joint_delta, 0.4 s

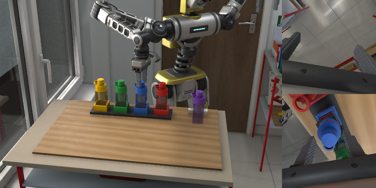R joints 42 121 -48 135 -75 73 -17, 231 -405 175, 0 0 -100, 61 -79 0, 55. L joints 9 138 25 103 -33 105 -151, 277 294 455, 0 0 -100, 0 100 0, 110. Torso joints 475. Base. Camera 1627 -1169 847, -80 43 -42, 48 88 0

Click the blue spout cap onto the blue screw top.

R526525610465603605474525 L500500500501500499500500 B500500500
